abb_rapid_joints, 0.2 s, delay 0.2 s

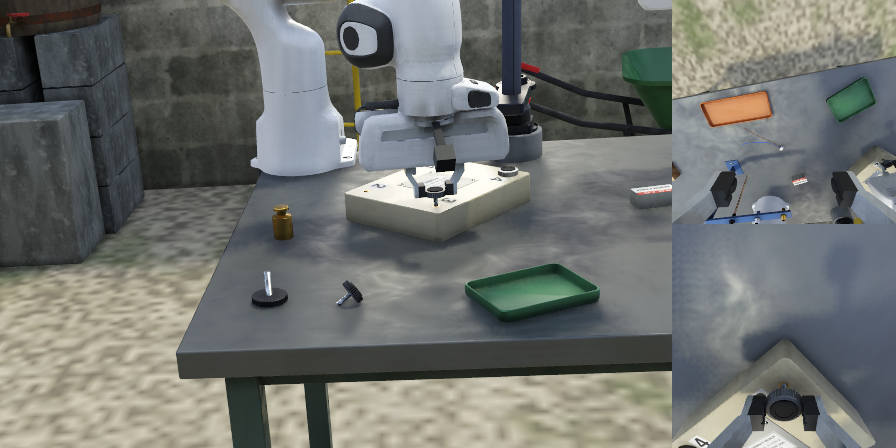R joints 5 19 31 145 -28 21 43, 398 -66 70, 0 0 -100, 32 -95 0, 29. L joints 4 5 3 117 0 58 7, 623 293 300, 0 0 -100, 0 -100 0, 80. Camera 1753 177 504, -91 -26 -33, -25 97 -8
T_ROB_R: MoveAbsJ [5.2,18.7,30.9,145.4,-28.0,20.6,42.7], vmax, fine, tool0;
T_ROB_R: g_MoveTo 29.1;
T_ROB_L: MoveAbsJ [3.6,5.0,3.2,117.1,-0.3,57.8,7.0], vmax, fine, tool0;
T_ROB_L: g_MoveTo 80.0;

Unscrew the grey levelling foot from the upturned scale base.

T_ROB_R: MoveAbsJ [-5.8,22.0,40.5,144.3,-38.3,23.3,-0.3], vmax, fine, tool0;
T_ROB_R: g_MoveTo 24.6;
